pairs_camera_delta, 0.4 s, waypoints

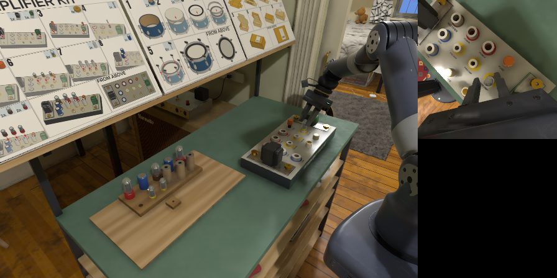R 399 -74 1110, -38 85 37, -32 -49 81, 33. Base. Camera 647, -2 -84 -54

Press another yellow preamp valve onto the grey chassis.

position x=-60 y=+14 z=-38 rotation rx=+0.0 ry=-29.6 rz=-19.5 | base forward=+0 left=+1 turn_left=+0.0
